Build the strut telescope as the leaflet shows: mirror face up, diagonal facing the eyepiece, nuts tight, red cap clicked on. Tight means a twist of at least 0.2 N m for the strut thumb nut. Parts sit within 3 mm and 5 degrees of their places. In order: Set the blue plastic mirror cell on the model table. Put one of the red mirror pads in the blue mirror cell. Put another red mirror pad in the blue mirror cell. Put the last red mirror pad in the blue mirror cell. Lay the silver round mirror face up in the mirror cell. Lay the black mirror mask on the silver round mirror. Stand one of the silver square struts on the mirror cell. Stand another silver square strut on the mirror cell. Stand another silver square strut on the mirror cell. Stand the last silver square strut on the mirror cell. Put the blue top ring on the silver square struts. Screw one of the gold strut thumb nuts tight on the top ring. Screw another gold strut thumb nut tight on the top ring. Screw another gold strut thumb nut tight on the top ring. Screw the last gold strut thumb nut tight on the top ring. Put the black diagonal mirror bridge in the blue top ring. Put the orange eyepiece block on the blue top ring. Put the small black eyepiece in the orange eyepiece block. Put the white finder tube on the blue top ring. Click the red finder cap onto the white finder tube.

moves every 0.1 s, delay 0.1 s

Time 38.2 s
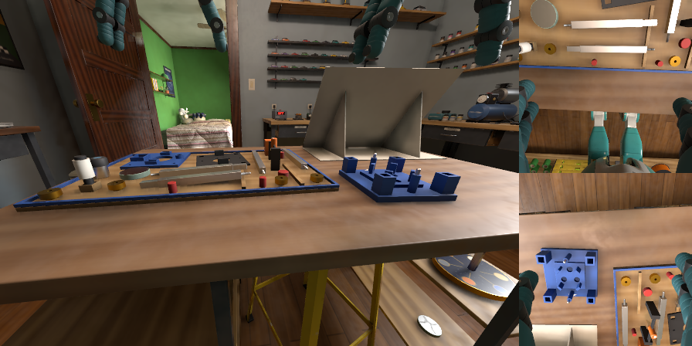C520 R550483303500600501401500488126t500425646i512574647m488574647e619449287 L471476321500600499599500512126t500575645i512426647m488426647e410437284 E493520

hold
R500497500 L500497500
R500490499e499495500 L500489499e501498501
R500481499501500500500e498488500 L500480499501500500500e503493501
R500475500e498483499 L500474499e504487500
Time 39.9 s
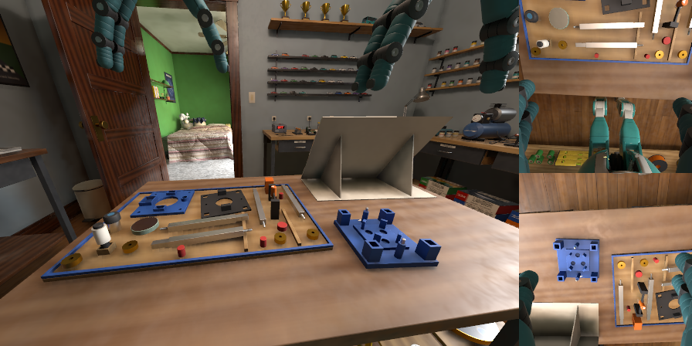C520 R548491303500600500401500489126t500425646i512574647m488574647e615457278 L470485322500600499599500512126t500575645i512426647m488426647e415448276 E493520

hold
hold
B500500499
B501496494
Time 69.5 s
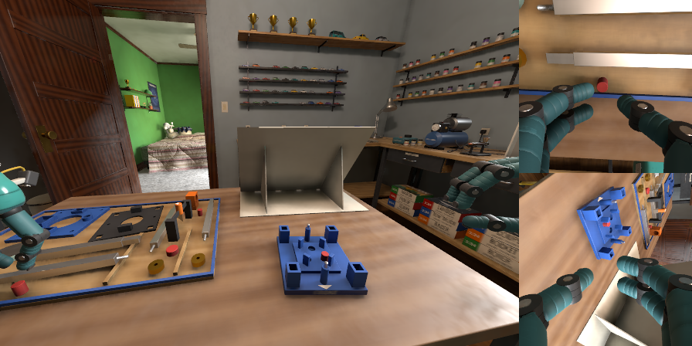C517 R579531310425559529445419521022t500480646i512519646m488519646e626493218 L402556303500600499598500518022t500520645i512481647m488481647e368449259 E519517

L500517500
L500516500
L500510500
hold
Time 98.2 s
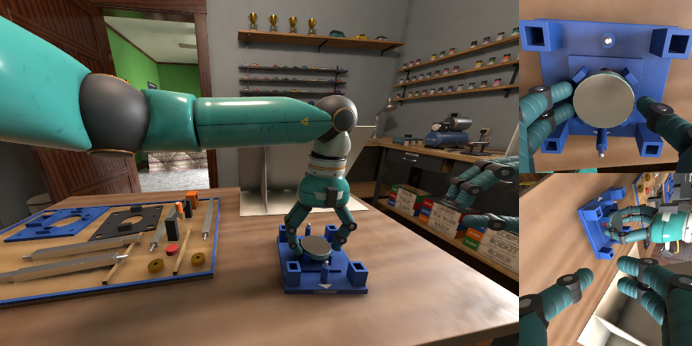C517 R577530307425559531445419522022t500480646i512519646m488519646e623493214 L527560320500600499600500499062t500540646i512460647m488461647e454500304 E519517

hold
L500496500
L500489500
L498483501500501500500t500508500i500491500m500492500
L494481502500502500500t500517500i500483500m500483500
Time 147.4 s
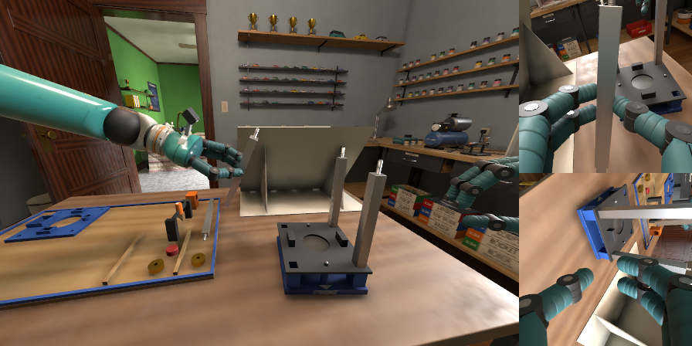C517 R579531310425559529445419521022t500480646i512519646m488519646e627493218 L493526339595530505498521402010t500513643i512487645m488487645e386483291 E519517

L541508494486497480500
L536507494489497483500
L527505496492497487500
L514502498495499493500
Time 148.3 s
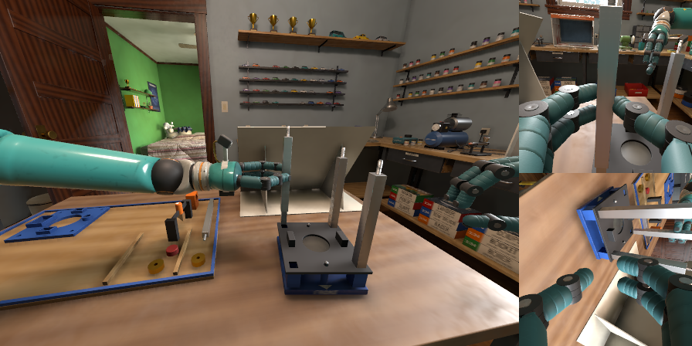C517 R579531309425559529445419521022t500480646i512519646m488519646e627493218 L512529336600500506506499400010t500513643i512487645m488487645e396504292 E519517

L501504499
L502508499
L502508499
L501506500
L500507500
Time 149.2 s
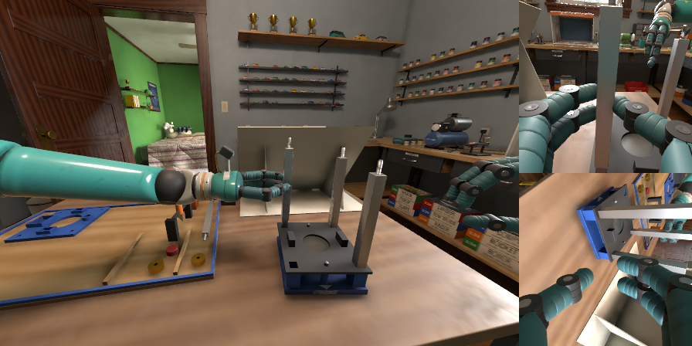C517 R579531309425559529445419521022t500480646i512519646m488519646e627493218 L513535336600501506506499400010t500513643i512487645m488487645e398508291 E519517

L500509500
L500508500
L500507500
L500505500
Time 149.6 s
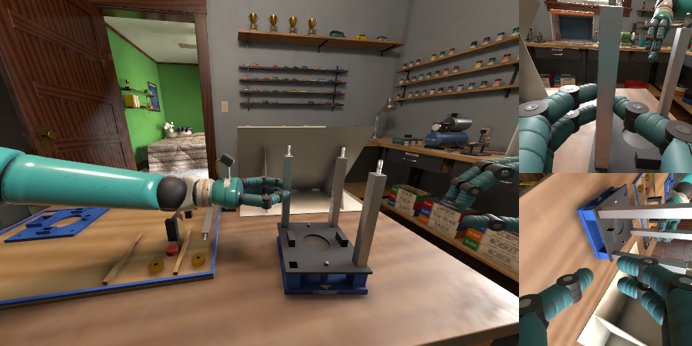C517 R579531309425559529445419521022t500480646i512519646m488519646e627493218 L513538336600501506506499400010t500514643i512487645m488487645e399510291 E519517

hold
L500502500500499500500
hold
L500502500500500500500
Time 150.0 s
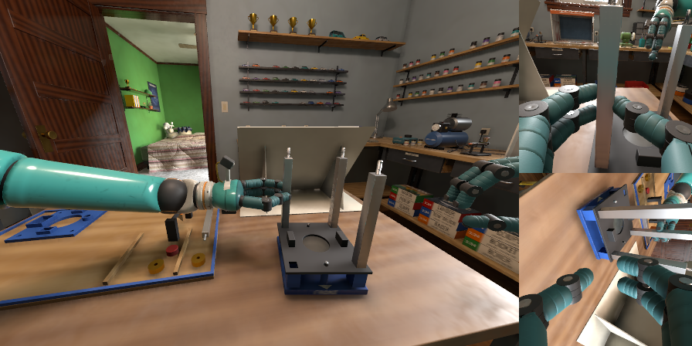C517 R579531310425559529445419521022t500480646i512519646m488519646e627493218 L513539336600500507507499400010t500514643i512487645m488487645e399511290 E519517

hold
hold
Lt500482492i500518492m500516493
Lt500494498i500506498m500506498
Lt500501500i500499500m500499500
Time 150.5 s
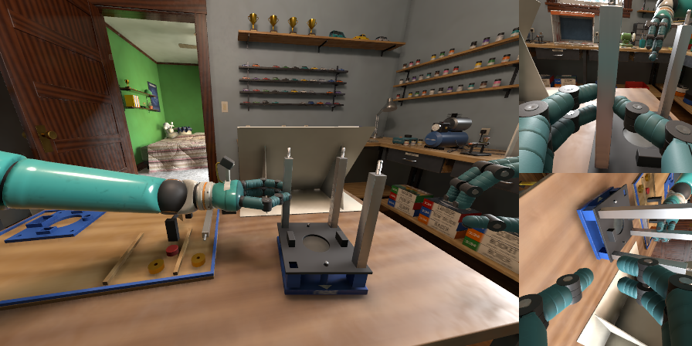C517 R579531309425559529445419521022t500480646i512519646m488519646e627493218 L513539336600500507507499400010t500514643i512487646m488487645e399511290 E519517

Lt500502500i500498500m500498500
Li500498500m500498500
hold
L499500500
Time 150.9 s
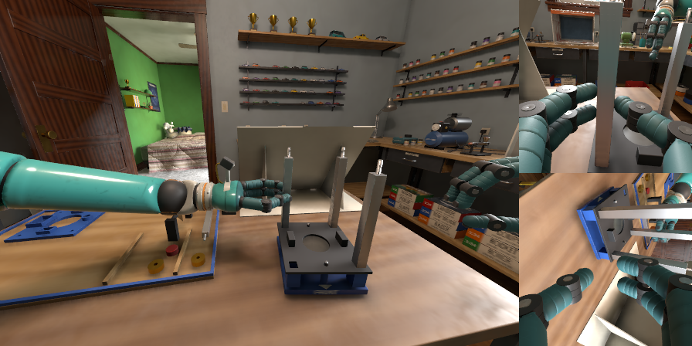C517 R579531309425559529445419521022t500480646i512519646m488519646e627493218 L513540336600500507507499400015t500517644i512484646m488484646e399511290 E519517

L492499499
L485499499t500502500i500498500m500498500
L482499500501500501500
L482498501502500503500t500502500i500496500m500497500
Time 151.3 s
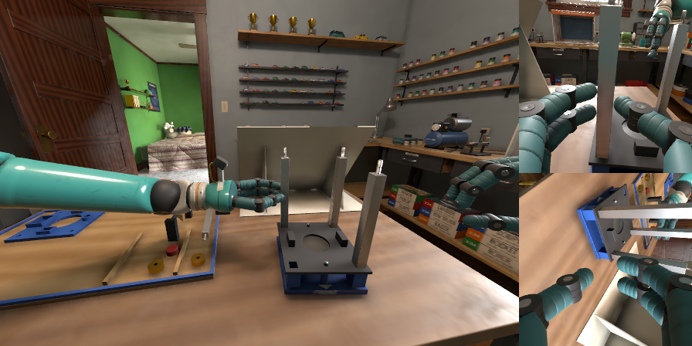C517 R579531310425559529445419521022t500480646i512519646m488519646e627493218 L508540336600500507507499400017t500517644i512483646m488483646e397510289 E519517

L480492505508501510500t500503501i500496500m500497500
L478487508514503517500t500503501m500497500
L478488511517504520500t500503502m500497501
L480496510517505521500t500503501i500498501
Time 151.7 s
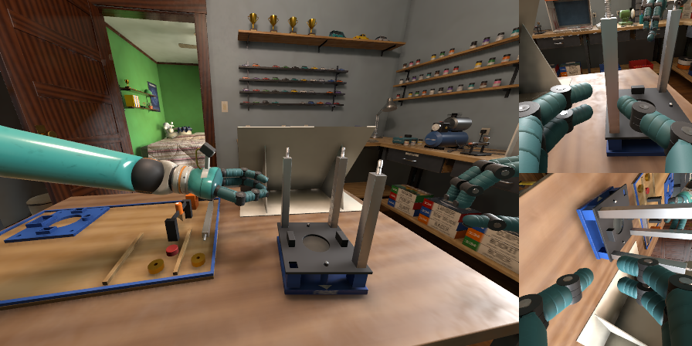C517 R579531310425559529445419521022t500480646i512519646m488519646e627493218 L499536338598517506503515401024t500520644i512479646m488480646e391498290 E519517

L482502509517506522500
L484504509517507522500
L484505509516509522500
L484506509515510522500
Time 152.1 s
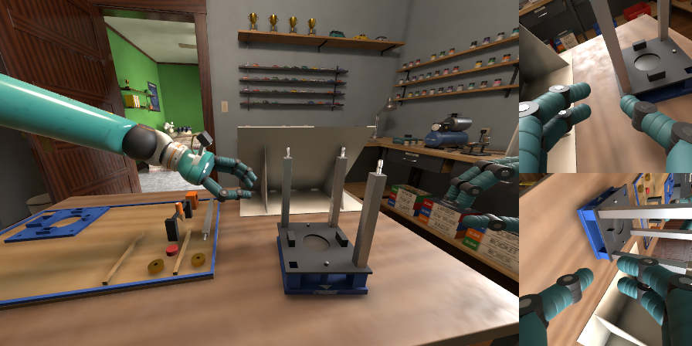C517 R579531309425559529445419521022t500480646i512519646m488519646e627493218 L492538342588546504485537408028t500523645i512478647m488478647e389480294 E519517

L484506508514511522500
L484506508514513522500
L485506509513514522500
L485507508512514522500
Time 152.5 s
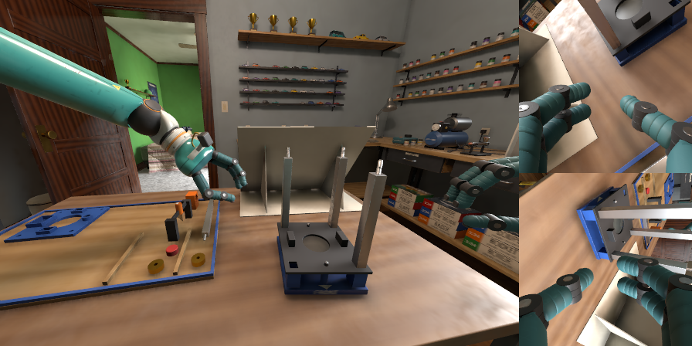C517 R579531309425559529445419521022t500480646i512519646m488519646e627493218 L484541345570571503456546423028t500523645i512478647m488478647e394467297 E519517

L485507508510515522500
L485507508508517522500
L485507508507518521500
L485507509507517521500
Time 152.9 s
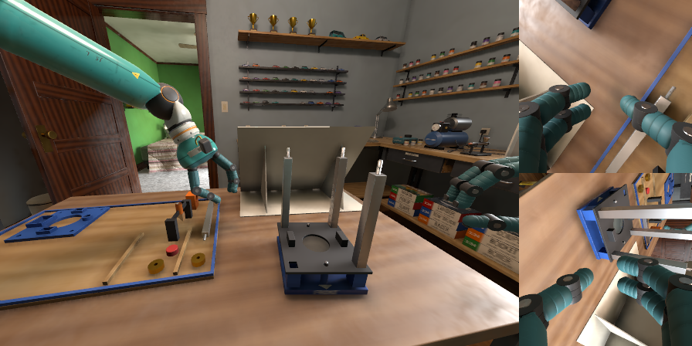C517 R579531310425559529445419521022t500480646i512519646m488519646e627493218 L477545348544590500426536444028t500523645i512478647m488478647e402459301 E519517

L484507509506518521500
L483506510504519521500
L482507510502518521500
L483506509502516519500
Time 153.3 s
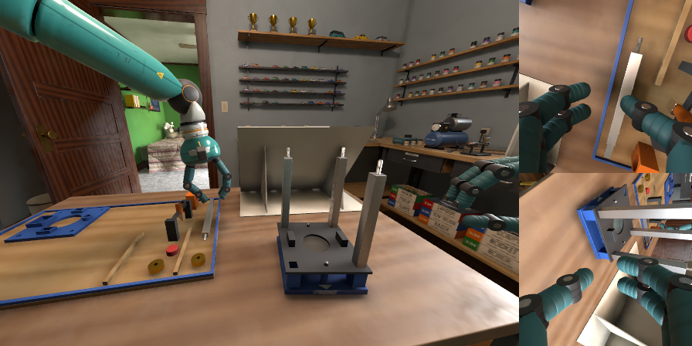C517 R579531310425559529445419521022t500480646i512519646m488519646e627493218 L468548353514599499406513470028t500523645i512478647m488478647e411457305 E519517

L490503505501510512500
L497501502
hold
hold
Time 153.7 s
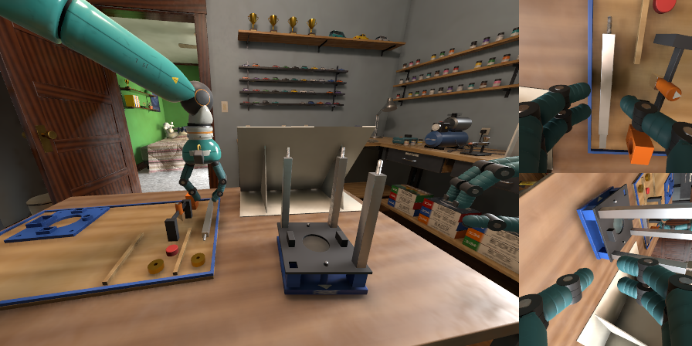C517 R579531309425559529445419521022t500480646i512519646m488519646e626493218 L464549355500600499402500481028t500523645i512478647m488478647e418457307 E519517

hold
hold
L500501499
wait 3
L501510491t500498499i500503499m500502499
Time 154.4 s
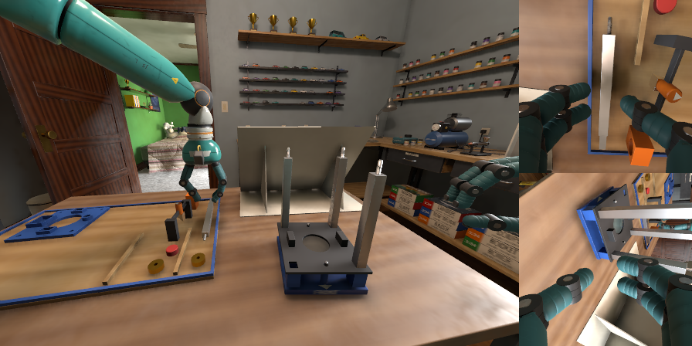C517 R579531309425559529445419521022t500480646i512519646m488519646e627493218 L464549354500600499402500481028t500523645i512478647m488478647e418457307 E519517

L502519482500501500500t500489496i500509497m500509497
L501522483t500497499i500504499m500503499
L500520490t500489496i500509497m500509497
L500519495t500502502i500500501m500499501
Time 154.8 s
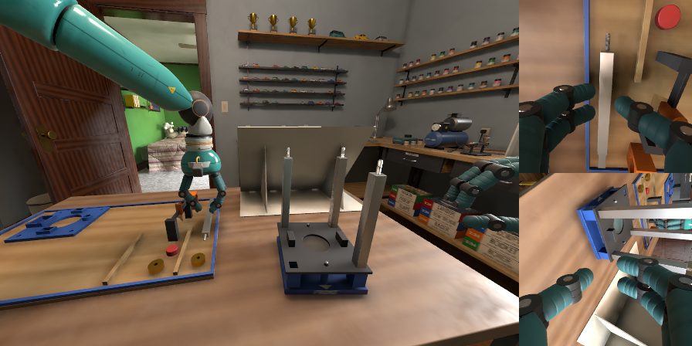C517 R579531309425559529445419521022t500480646i512519646m488519646e627493218 L465556349500600499402500482016t500516643i512483645m488484645e417458307 E519517

L500518498t500493498i500506498m500505499
L500518499t500506503i500495502m500495502
L500516500m500496502
L499510500
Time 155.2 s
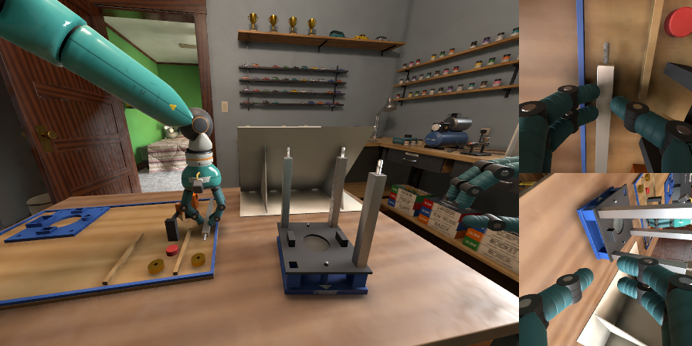C517 R579531309425559529445419521022t500480646i512519646m488519646e627493218 L465565347500600499402500482014t500515644i512485645m488485645e418464308 E519517

L498504500t500503501
L499502500
L499503500m500498500
hold
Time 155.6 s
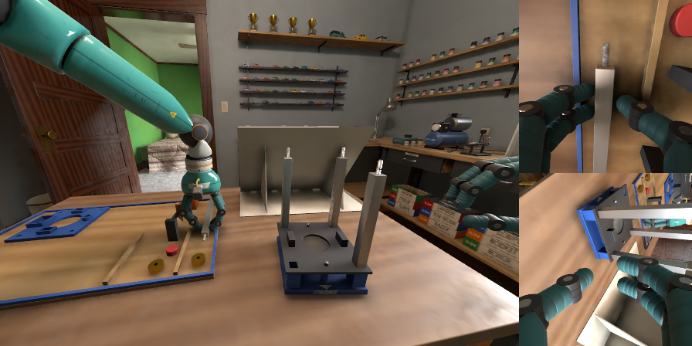C517 R579531309425559529445419521022t500480646i512519646m488519646e627493218 L464566348500600499402500482020t500520645i512482646m488482646e418464308 E519517

Li500498501m500498501
Lt500496500i500502501m500502501
Li500504501m500503501
Lt500496500i500505500m500504500
L500502500500500500500t500496500i500505500m500505500
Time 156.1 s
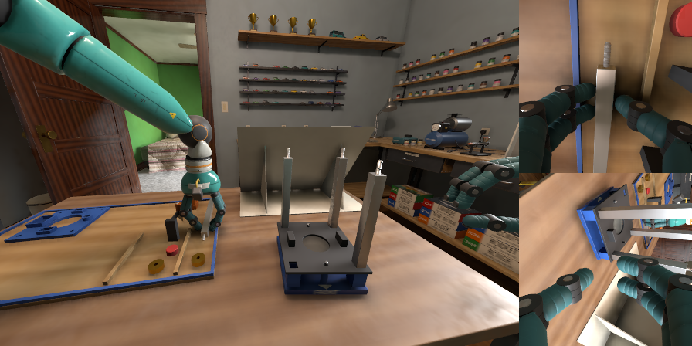C517 R579531309425559529445419521022t500480646i512519646m488519646e627493218 L464567348500600499402500482017t500517645i512484647m488484647e418464308 E519517

Lt500501500i500506500m500505500
L499502499t500495498i500504498m500504498
Lt500482492i500513494m500513494
Lt500471485i500520490m500520490
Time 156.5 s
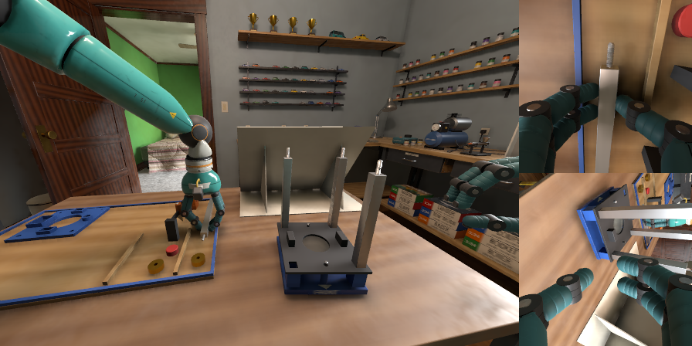C517 R579531310425559529445419521022t500480646i512519646m488519646e626493218 L465567348501600499402500482013t500516645i512487647m488487647e418464308 E519517

Lt500469482i500523489m500523489
hold
Lt500471483
hold
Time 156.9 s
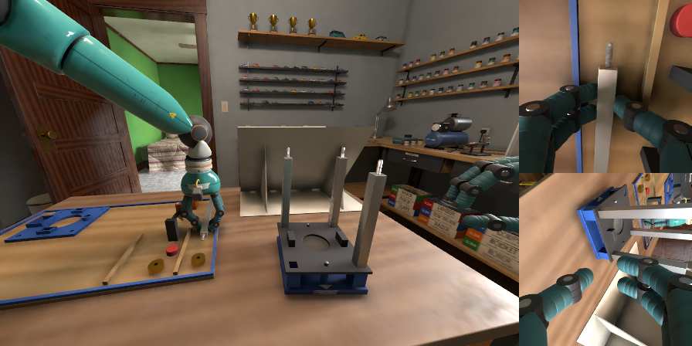C517 R579531310425559529445419521022t500480646i512519646m488519646e627493218 L464567347500600499402500482010t500514644i512487646m488487646e418464308 E519517

Li500523488
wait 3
L500493500
L500486500
L501481501
L501481500
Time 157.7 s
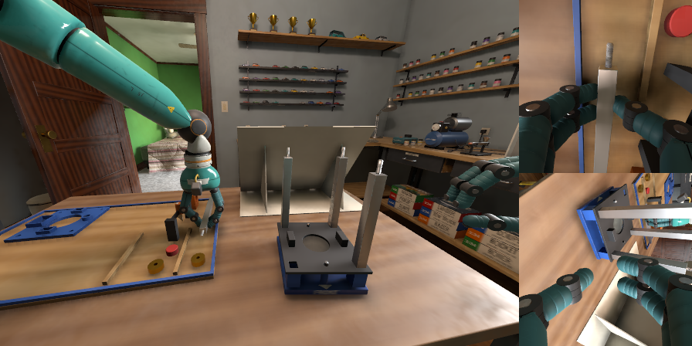C517 R579531309425559529445419521022t500480646i512519646m488519646e627493218 L464563347500600499402500482010t500514644i512487646m488487646e417462308 E519517

L502481498500499499500
L504481496500497497500
L512479489500492491500
L520477482499486485500e481486490
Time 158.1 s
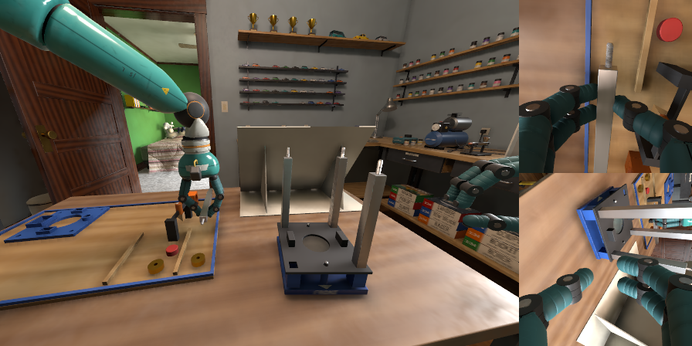C517 R579531310425559529445419521022t500480646i512519646m488519646e627493218 L466555346504600499402504479010t500514644i512487646m488487646e415458306 E519517

L521477481497483481500
L520479482495482479500
L519481482494481479500e475494487
L519480482494481478500e482485487
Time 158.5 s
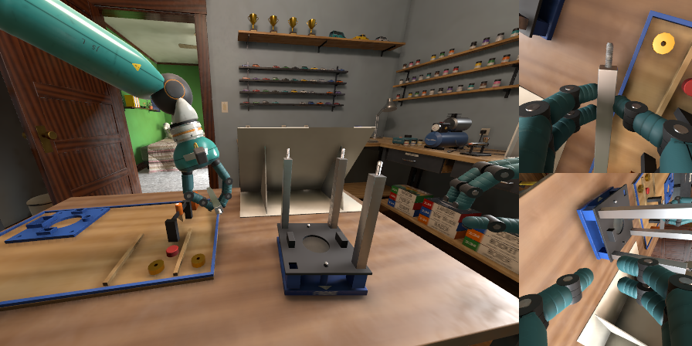C517 R579531309425559529445419521022t500480646i512519646m488519646e626494218 L476545338532595499416528454010t500514644i512487646m488487646e405454301 E519517

L518479483492482478500e483488487
L518478484491483478500m500524488e481496487
L518481483489484478500e482502489
L519481483488485477500e483506490
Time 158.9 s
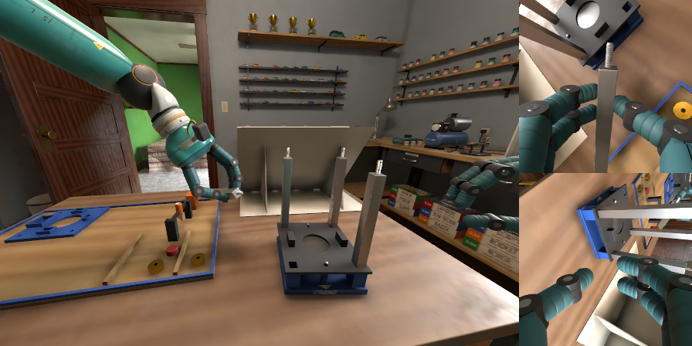C517 R579531310425559529445419521022t500480646i512519646m488519646e626493218 L485535331560580502444544430010t500514644i512487646m488487646e397449296 E519517

L519480483487486477500e483511491
L519480483486487478500e481518491
L519481482484489478500e481528492
L519480483484490477500e481535492
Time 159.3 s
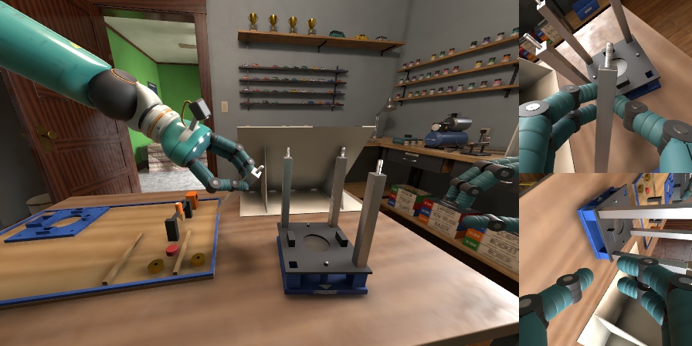C517 R579531309425559529445419521022t500480646i512519646m488519646e627493218 L494526324583556504476541412010t500514644i512487646m488487646e390453292 E519517

L519481483484491478500e485539493
L519483483483493478500e487543493
L521486482483494477500e492551494
L523495480482495478500
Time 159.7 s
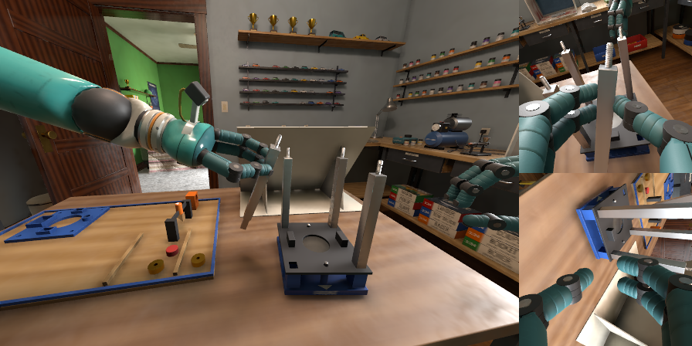C517 R579531310425559530445419521022t500480646i512519646m488519646e626493218 L503517316596528505498523403010t500514644i512487646m488487646e383469289 E519517

L523501481484496480500
L521504483487497483500
L513505489492498489500
hold
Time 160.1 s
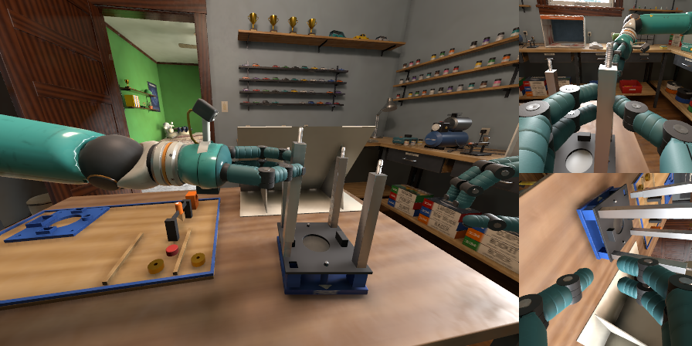C517 R579531309425559529445419521022t500480646i512519646m488519646e627493218 L512517309600502507507500400010t500514644i512487646m488487646e384495285 E519517

hold
hold
L500505500499501500500
L500509500498502500500
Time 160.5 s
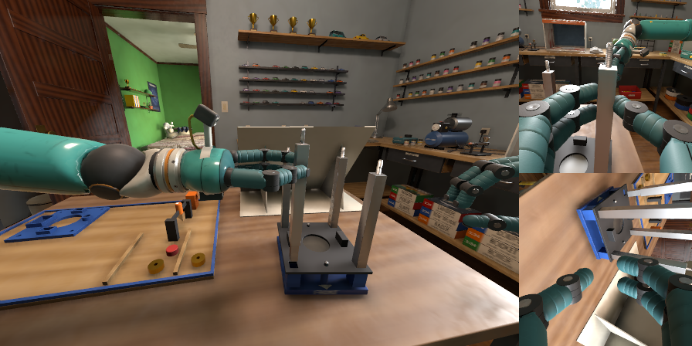C517 R579531310425559529445419521022t500480646i512519646m488519646e627493218 L512518308600500507507499400010t500514644i512487646m488487646e384499284 E519517

L500508501
L500507500
L500507500
L500508500
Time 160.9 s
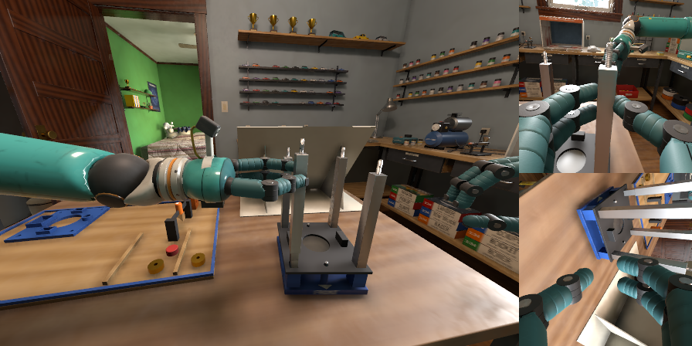C517 R579531309425559529445419521022t500480646i512519646m488519646e627493218 L512521309600500505505498400010t500514644i512487646m488487646e385500285 E519517

L500509500
L500509500
L500509500
L500508500
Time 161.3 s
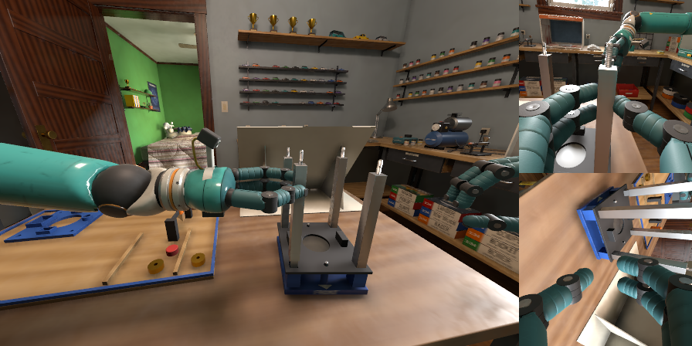C517 R579531309425559529445419521022t500480646i512519646m488519646e627493218 L512525309600500505505498400010t500514644i512487646m488487646e386502285 E519517

L500508500
L500508500
L500505500
hold
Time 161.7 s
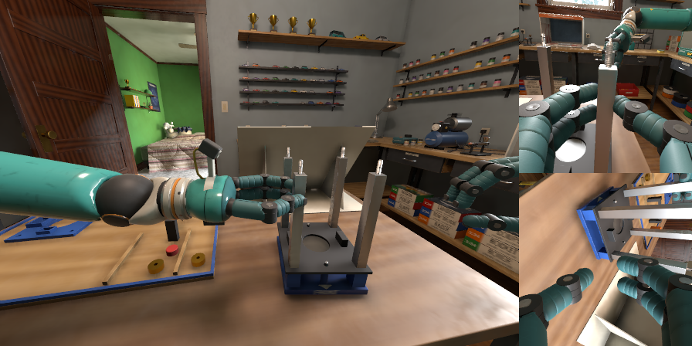C517 R579531309425559529445419521022t500480646i512519646m488519646e627493218 L513528309600500505505498400010t500514644i512487646m488487646e387504284 E519517

hold
Lt500485493i500512495m500513495
Lt500501500i500501500m500501500
Lt500501500i500499500m500499500
Lt500502500i500497500m500497500
L500502500t500503500i500496500m500496500
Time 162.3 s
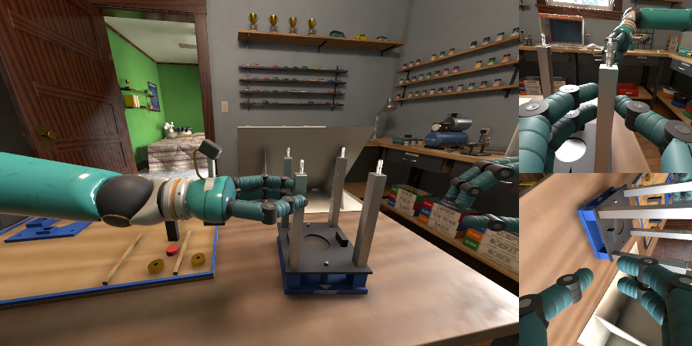C517 R579531309425559529445419521022t500480646i512519646m488519646e627493218 L513528309600500505505498400013t500516645i512486647m488486647e387504284 E519517

hold
Li500497500m500497500
Lt500501500
L496500500t500502500i500498500m500498500
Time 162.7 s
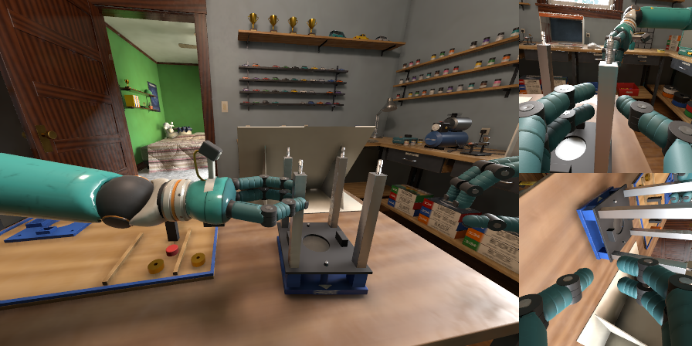C517 R579531310425559529445419521022t500480646i512519646m488519646e627493218 L513529309600501506506498400020t500519645i512482646m488482647e387504284 E519517

L489500499
L484500499t500509500i500491500m500492500
L482499500501500501500t500512501i500488500m500488500
L477498503506501502500
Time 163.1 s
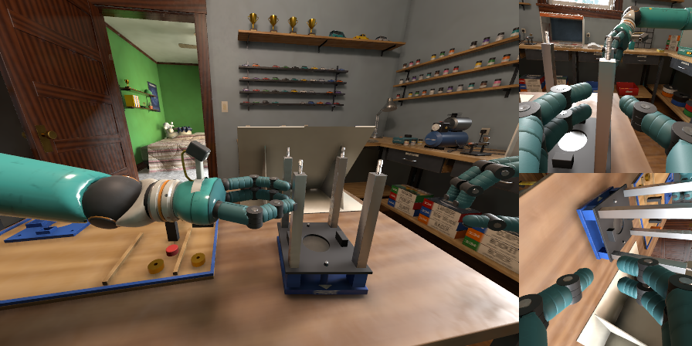C517 R579531309425559529445419521022t500480646i512519646m488519646e627493218 L508529308600501506506498400030t500524645i512477647m488477647e384502283 E519517

L470496507513502505500t500506500
L462494511520502508500
L455492513525502509500
L452493514529504511500
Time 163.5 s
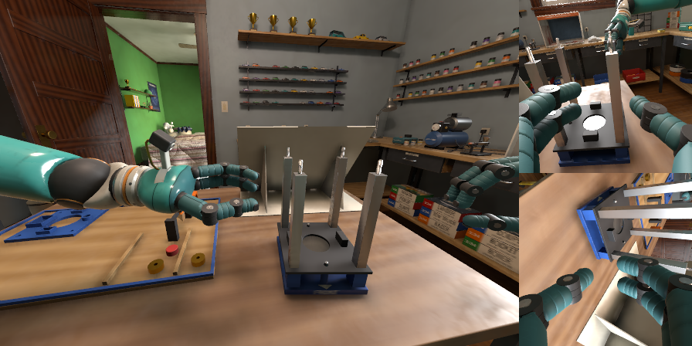C517 R579531309425559529445419521022t500480646i512519646m488519646e627493218 L493527312600509505503521402046t500532645i512469647m488469647e377490280 E519517

L454496513531505512500
L458500512532507512500
L462504512532508512500
L465505511531509512500
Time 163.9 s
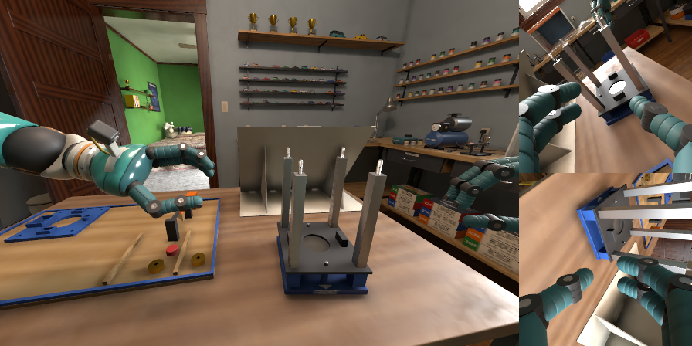C517 R579531309425559529445419521022t500480646i512519646m488519646e627493218 L474526317597525504487562423047t500532645i512469647m488469647e370473273 E519517

L465505511531511512500
L466505510531512512500
L466505510530513512500
L466505510529515513500
